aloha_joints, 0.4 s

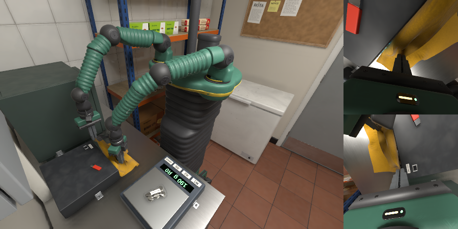R joints 8 72 12 72 -19 37 -79, 586 -209 129, 1 0 -100, 100 -1 1, 2. L joints -20 92 13 51 -21 39 -23, 537 -43 29, 0 -1 -100, -86 -51 0, 2. Torso joints 954. Base. Camera 779 517 742, -62 -53 -58, -67 74 4
[-0.353, 1.597, 0.232, 0.892, -0.365, 0.679, -0.399, 0.02, 0.147, 1.259, 0.212, 1.253, -0.338, 0.652, -1.374, 0.02, 0.954, 0.000, 0.000, 0.000]

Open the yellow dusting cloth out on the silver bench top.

[-0.237, 1.445, 0.281, 1.045, -0.444, 0.696, -0.695, 0.00, 0.138, 1.253, 0.214, 1.266, -0.335, 0.655, -1.364, 0.01, 0.955, 0.000, 0.000, 0.000]
